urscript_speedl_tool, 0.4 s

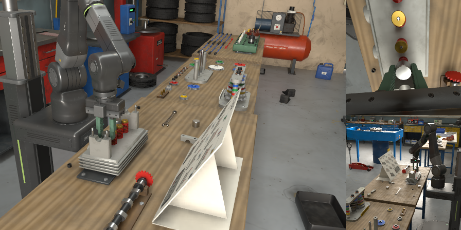R -186 465 899, 1 100 0, 96 0 -28, 30. Base. Camera 1400, 2 40 92, 100 -5 0

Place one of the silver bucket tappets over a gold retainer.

speedl(in_tool([0.002, 0.000, 0.015, 0.00, 0.00, 0.00]), a=5)
rq_move(254)
set_base([0.000, 0.000, 0.000])
